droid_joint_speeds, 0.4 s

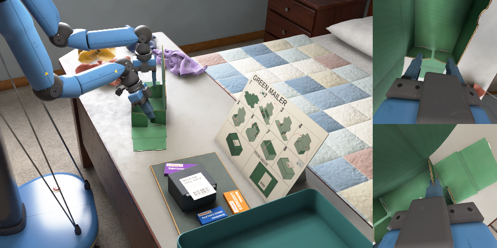R joints -29 6 82 -25 -75 64, 508 -82 44, 39 -25 -88, -53 -85 0, 2. L joints -14 18 78 -1 -95 -87, 530 105 82, 1 1 -100, -98 19 -1, 62. Torso joints 690. Base. Camera 190 -1535 1022, 25 78 -57, 95 -30 1

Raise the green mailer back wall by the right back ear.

[0.00, 0.00, 0.00, 0.00, 0.00, 0.00, 0.86, 0.00, 0.00, 0.00, 0.00, 0.00, 0.00, 0.32, 0.000, 0.000, 0.000, 0.000]
